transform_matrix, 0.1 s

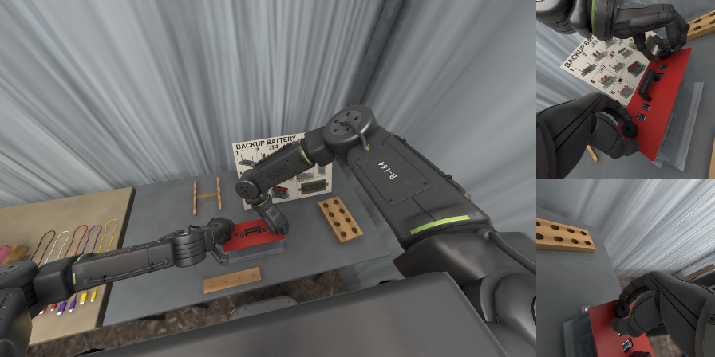R 373 -93 144, 0 0 -100, -77 -64 0, 29, tips 13 18 104, 20 60 106, 5 60 106, -8 34 55, -18 33 50. L 370 79 144, 1 0 -100, -87 49 -1, 29, tips 13 -19 104, 20 -61 105, 6 -60 106, -8 -34 56, -18 -32 50. Base. Camera 127 -13 752, 59 -12 -80, -19 -98 0
right matrix: 0.635 -0.772 -0.005 0.373 -0.772 -0.635 -0.002 -0.093 -0.002 0.005 -1.000 0.144; gripper: 0.029; thumb: 0.013 0.018 0.104; index: 0.020 0.060 0.106; middle: 0.005 0.060 0.106; ring: -0.008 0.034 0.055; little: -0.018 0.033 0.050
left matrix: -0.494 -0.869 0.006 0.370 -0.869 0.494 -0.004 0.079 0.001 -0.007 -1.000 0.144; gripper: 0.029; thumb: 0.013 -0.019 0.104; index: 0.020 -0.061 0.105; middle: 0.006 -0.060 0.106; ring: -0.008 -0.034 0.056; little: -0.018 -0.032 0.050
base: 0.000 0.000 0.000

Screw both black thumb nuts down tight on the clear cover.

right matrix: 0.637 -0.770 -0.004 0.373 -0.771 -0.637 -0.004 -0.093 0.000 0.006 -1.000 0.144; thumb: 0.014 0.019 0.104; index: 0.020 0.061 0.106; middle: 0.005 0.060 0.105; ring: -0.009 0.034 0.055; little: -0.018 0.033 0.049
left matrix: -0.492 -0.871 0.009 0.370 -0.871 0.492 -0.001 0.078 -0.004 -0.008 -1.000 0.143; index: 0.020 -0.060 0.105
